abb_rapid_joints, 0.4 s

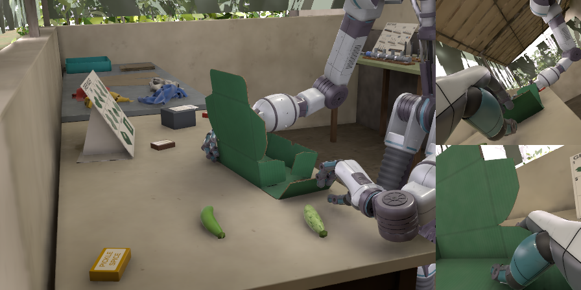R joints 6 25 0 91 101 -34 -31, 619 -257 796, 32 78 -54, 92 -12 38, 47, tips 38 30 152, 30 100 155, 6 94 155. L joints 36 33 -27 60 132 -93 -105, 592 211 825, -9 -82 -57, 6 57 -82, 21, tips 21 -37 154, 30 -79 155, 6 -78 154. Torso joints 546. Base. Camera 1411 1058 1285, -48 -83 -28, -86 51 -3
T_ROB_R: MoveAbsJ [5.7,25.5,0.0,91.5,101.4,-33.9,-31.1], vmax, fine, tool0;
T_ROB_R: g_MoveTo 46.7;
T_ROB_R: Set_thumb [38.2,29.8,151.7];
T_ROB_R: Set_index [29.8,99.6,154.6];
T_ROB_R: Set_middle [6.2,94.1,154.8];
T_ROB_L: MoveAbsJ [36.5,32.7,-27.1,59.5,131.7,-93.3,-105.0], vmax, fine, tool0;
T_ROB_L: g_MoveTo 21.3;
T_ROB_L: Set_thumb [21.3,-36.9,153.6];
T_ROB_L: Set_index [29.8,-78.8,154.5];
T_ROB_L: Set_middle [5.6,-78.5,154.3];
Set_torso [546.4];
Set_base [0.0,0.0,0.0];

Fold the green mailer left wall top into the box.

T_ROB_R: MoveAbsJ [5.8,24.1,0.3,90.5,101.6,-33.7,-34.1], vmax, fine, tool0;
T_ROB_R: g_MoveTo 54.1;
T_ROB_R: Set_thumb [21.7,22.1,153.7];
T_ROB_R: Set_index [29.8,99.5,154.6];
T_ROB_L: MoveAbsJ [36.8,32.6,-27.1,59.1,131.6,-93.5,-105.0], vmax, fine, tool0;
T_ROB_L: Set_thumb [21.4,-36.6,153.5];
T_ROB_L: Set_index [29.8,-79.4,155.1];
T_ROB_L: Set_middle [5.4,-79.2,154.5];
Set_torso [545.4];
